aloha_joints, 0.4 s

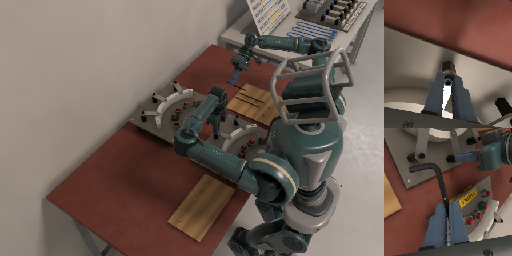R joints 108 66 -102 95 -42 72 24, 462 -229 179, 0 71 -71, 1 71 71, 6. L joints 96 9 -96 92 -84 85 -89, 418 -34 62, 0 0 -100, 15 -99 0, 12. Torso joints 381. Base. Camera -159 873 1239, 42 -53 -74, -80 -59 -3
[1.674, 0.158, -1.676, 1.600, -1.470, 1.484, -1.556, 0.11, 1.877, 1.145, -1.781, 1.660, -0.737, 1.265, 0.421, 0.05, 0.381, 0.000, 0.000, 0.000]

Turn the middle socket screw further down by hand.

[1.651, 0.157, -1.651, 1.596, -1.494, 1.507, -2.336, 0.00, 1.877, 1.145, -1.781, 1.659, -0.736, 1.265, 0.420, 0.00, 0.381, 0.000, 0.000, 0.000]
